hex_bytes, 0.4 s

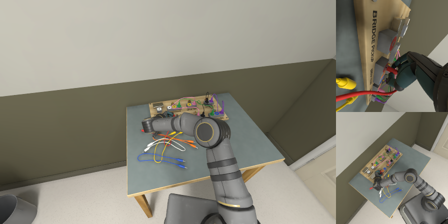R 47 604 542, 86 47 18, -22 3 97, 0, tips 12 31 89, 16 47 94, 6 38 53. Base. Camera 653, 0 71 70, 100 0 0

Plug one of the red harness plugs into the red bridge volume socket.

7567F87827F4964902F168067B18097F58547F9801800819800800800
